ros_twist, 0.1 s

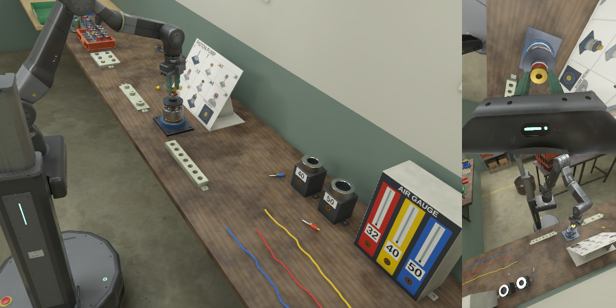R 204 -584 181, 0 0 -100, 58 -81 0, 35. Base. Camera -1232 -276 911, 75 -31 -58, -33 -94 8

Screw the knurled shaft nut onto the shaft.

twist: {linear: {x: 0.000, y: -0.005, z: -0.022}, angular: {x: 0.00, y: 0.00, z: 0.00}}
gripper: {position: 0.025}
cmd_vel: {linear: {x: 0.000, y: 0.000}, angular: {z: 0.00}}
